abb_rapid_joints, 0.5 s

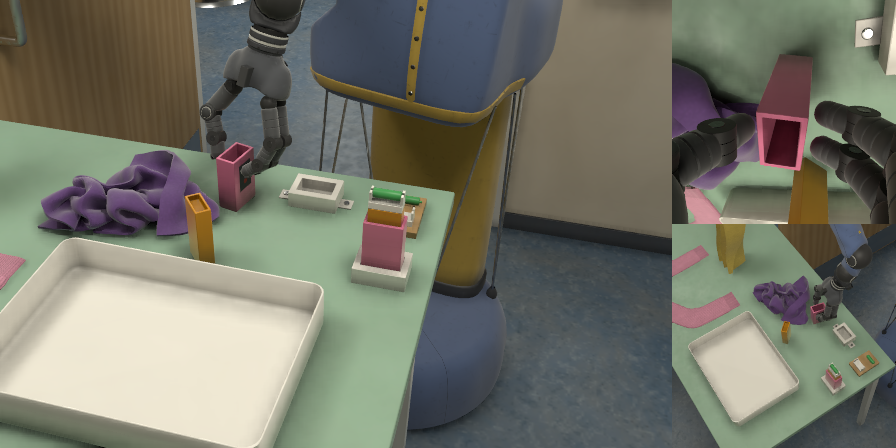R joints 129 19 -117 138 -69 0 112, 573 -74 87, 34 -12 -93, 1 99 -12, 45, tips 0 -34 176, 15 33 178, -15 33 178. Torso joints 537. Camera 1507 603 803, -71 -38 -60, -48 88 2
MoveAbsJ [129.2,19.0,-117.3,138.2,-69.2,0.2,112.3], vmax, fine, tool0;
g_MoveTo 44.7;
Set_thumb [0.0,-34.4,176.0];
Set_index [15.2,32.8,177.7];
Set_middle [-15.2,32.8,177.7];
Set_torso [536.7];

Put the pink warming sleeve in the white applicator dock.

MoveAbsJ [129.0,18.9,-117.6,138.2,-69.0,-0.3,112.3], vmax, fine, tool0;
g_MoveTo 33.2;
Set_thumb [0.0,-28.3,176.7];
Set_index [15.2,26.5,178.5];
Set_middle [-15.2,26.4,178.5];
